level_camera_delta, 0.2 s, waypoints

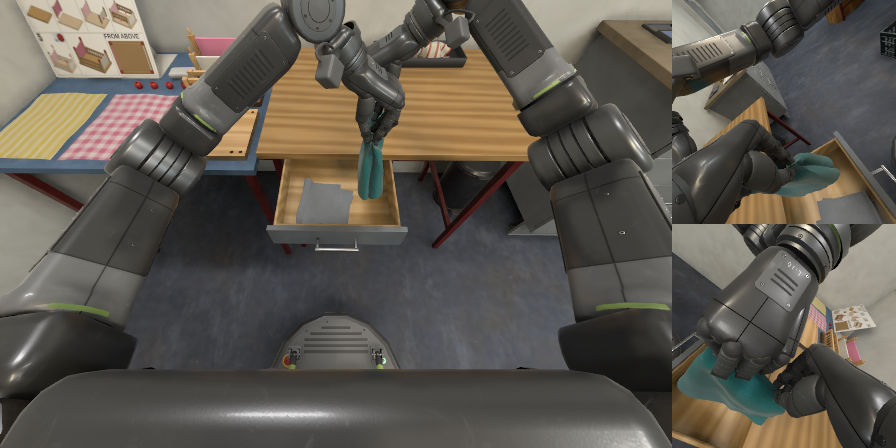R 78 303 465, -2 100 3, -100 -2 5, 0, tips 15 37 124, 23 50 126, 4 49 125, -13 47 122, -28 49 110. L 77 303 364, 1 100 2, -100 1 -3, 0, tips 14 -34 125, 22 -48 125, 4 -50 126, -13 -47 121, -28 -48 109. Base. Head 0 54. Camera 1288, 0 87 49, 100 0 0

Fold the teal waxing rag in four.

R500485507500500500500t501514495i498490497m501496498r500501500l500500500 L500485507500500500499t502480493i499507497m500504498r500500500l500499500 B500500500
